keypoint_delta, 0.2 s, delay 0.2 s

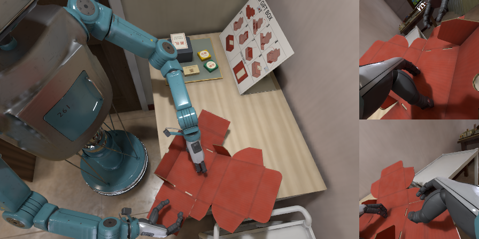R -19 818 51, 58 42 70, 74 10 -67, 48, tips 15 15 124, 21 78 125, 4 78 125. L 65 867 244, 0 100 0, -45 0 89, 80, tips 15 0 124, 21 -93 125, 4 -97 124. Base. Camera 1704, 0 89 45, 100 -1 0

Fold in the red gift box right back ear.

R524511490526482497507515478t500500500i500500500m500500500 L499518504499498501496502509t501500500i500499500m500502501 B500500500
